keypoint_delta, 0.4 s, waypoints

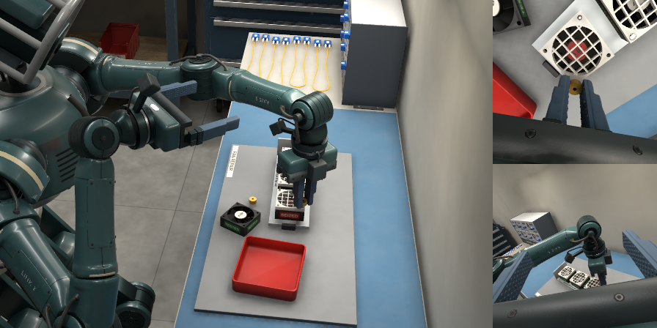R -47 560 963, 79 7 61, 60 8 -79, 110. L 135 844 1078, -1 100 0, 87 1 49, 14. Base. Camera 917, 1 58 82, 100 -2 0

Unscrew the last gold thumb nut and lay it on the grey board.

R500500500 L484481516488500492512500509 B500500500
